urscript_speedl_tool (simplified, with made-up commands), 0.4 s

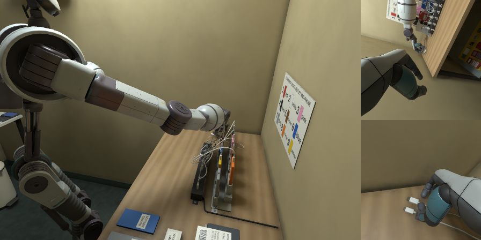R 278 707 1259, -21 95 22, 74 1 67, 7, tips 24 39 133, 26 78 135, 8 55 93. L -265 559 1342, 39 76 52, -89 17 42, 10, tips 21 -37 153, 23 -80 154, 9 -55 92. Base. Camera 718, 1 44 90, 100 -2 0

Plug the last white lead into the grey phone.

right: speedl(in_tool([-0.009, -0.001, 0.025, 0.00, 0.00, 0.00]), a=5)
right: rq_move(244)
right: set_thumb([0.000, -0.002, 0.002])
right: set_index([0.001, 0.003, 0.003])
right: set_middle([0.000, -0.001, 0.003])
left: speedl(in_tool([0.000, 0.000, 0.000, 0.00, 0.00, 0.00]), a=5)
left: rq_move(233)
left: set_thumb([0.000, 0.000, 0.000])
left: set_index([0.000, 0.000, 0.000])
left: set_middle([0.000, 0.000, 0.000])
set_base([0.000, 0.000, 0.000])
